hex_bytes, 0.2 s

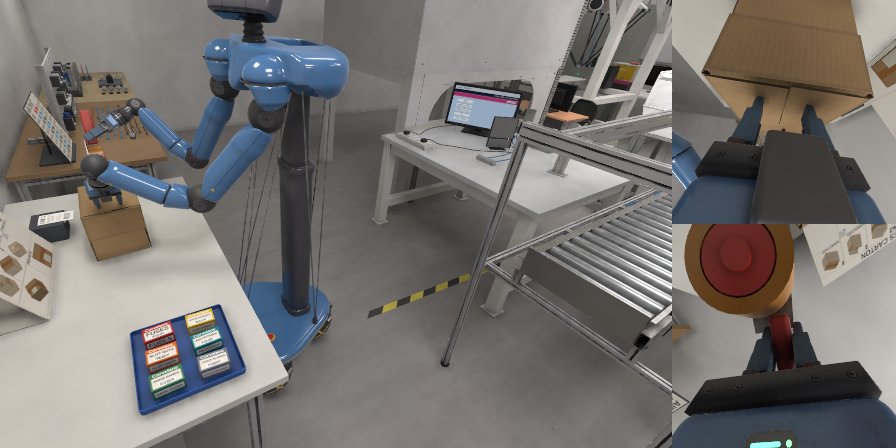R -971 528 1401, -65 42 -63, 49 -40 -77, 26. L -776 659 1119, -29 83 48, -86 0 -52, 56. Base. Camera 870, 3 53 85, 100 -6 0

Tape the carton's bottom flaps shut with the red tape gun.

73A99678F8D57FE67CFFF800800800800800800669800800800
